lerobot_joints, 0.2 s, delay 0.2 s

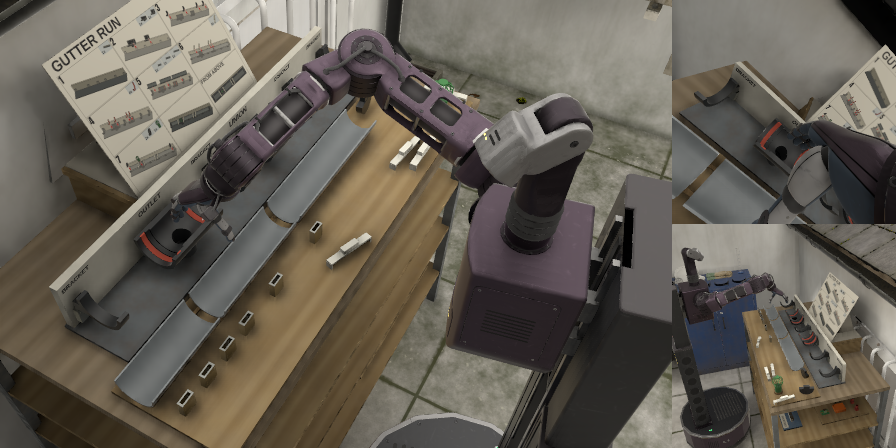R joints 111 23 -114 94 76 -69 87, 566 -48 183, -9 3 -100, 97 -21 -9, 81, tips 12 -17 100, 18 96 100, 3 97 101, -10 97 98, -23 95 81. Torso joints 676. Base. Camera 127 654 1116, 18 -63 -75, -96 -29 2
{"j1.pos": 111.2, "j2.pos": 23.2, "j3.pos": -114.2, "j4.pos": 94.0, "j5.pos": 76.1, "j6.pos": -68.8, "j7.pos": 86.8, "grip.pos": 100, "thumb_x.pos": 12.4, "thumb_y.pos": -17.2, "thumb_z.pos": 99.7, "index_x.pos": 17.7, "index_y.pos": 96.1, "index_z.pos": 99.9, "middle_x.pos": 3.3, "middle_y.pos": 97.0, "middle_z.pos": 101.2, "ring_x.pos": -10.3, "ring_y.pos": 97.4, "ring_z.pos": 98.0, "little_x.pos": -23.3, "little_y.pos": 94.7, "little_z.pos": 80.8, "t1.pos": 675.5, "forward.pos": 0.0, "left.pos": 0.0, "turn_left.pos": 0.0}

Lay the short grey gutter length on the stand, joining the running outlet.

{"j1.pos": 107.7, "j2.pos": 7.0, "j3.pos": -113.4, "j4.pos": 83.4, "j5.pos": 74.4, "j6.pos": -69.9, "j7.pos": 93.6, "grip.pos": 100, "thumb_x.pos": 12.4, "thumb_y.pos": -17.3, "thumb_z.pos": 99.7, "index_x.pos": 17.6, "index_y.pos": 96.3, "index_z.pos": 100.3, "middle_x.pos": 3.3, "middle_y.pos": 97.1, "middle_z.pos": 101.1, "ring_x.pos": -10.2, "ring_y.pos": 97.4, "ring_z.pos": 98.0, "little_x.pos": -23.3, "little_y.pos": 94.8, "little_z.pos": 81.0, "t1.pos": 675.7, "forward.pos": -0.1, "left.pos": 0.0, "turn_left.pos": 0.0}
